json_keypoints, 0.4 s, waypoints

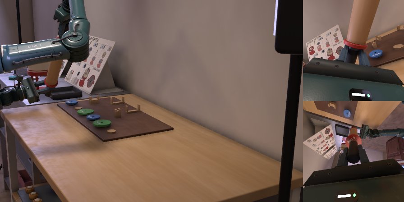R 537 -191 356, 33 54 -78, -95 17 -28, 29. L 647 -14 101, 80 -57 19, -35 -70 -62, 30. Base. Camera -820 -1267 508, 86 44 -25, 45 -89 0
{"right": {"points": [497.7, -255.3, 449.6, 560.0, -195.3, 362.9, 513.8, -186.9, 349.3]}, "left": {"points": [551.2, 54.5, 77.8, 638.5, -31.1, 85.4, 655.8, 3.6, 116.3]}, "base": [0.0, 0.0, 0.000]}

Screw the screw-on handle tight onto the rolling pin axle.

{"right": {"points": [498.3, -254.6, 451.4, 563.6, -204.5, 358.7, 508.8, -175.9, 356.2]}, "left": {"points": [550.9, 54.3, 78.9, 640.3, -27.1, 91.1, 653.6, -0.2, 114.2]}, "base": [0.0, -0.1, 0.000]}
